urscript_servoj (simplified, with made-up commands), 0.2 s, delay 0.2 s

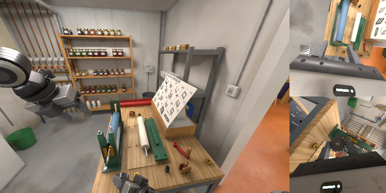R joints 56 14 -101 120 4 -54 117, 291 162 104, 38 77 -52, -31 63 71, 47. L joints 126 94 -92 136 93 -94 71, 339 341 330, 48 0 -88, 42 -88 23, 62. Torso joints 472. Base. Head 17 25. Camera 129 26 539, 87 26 -42, 28 -96 0
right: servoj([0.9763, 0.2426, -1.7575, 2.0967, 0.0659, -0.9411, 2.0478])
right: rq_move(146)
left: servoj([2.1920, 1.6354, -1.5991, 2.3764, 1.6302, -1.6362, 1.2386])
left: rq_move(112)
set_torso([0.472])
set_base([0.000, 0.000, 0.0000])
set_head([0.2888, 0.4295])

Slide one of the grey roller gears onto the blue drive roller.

right: servoj([0.9010, 0.1049, -1.7767, 2.0511, 0.0035, -1.0436, 2.0593])
right: rq_move(170)
set_base([0.000, 0.000, 0.0001])
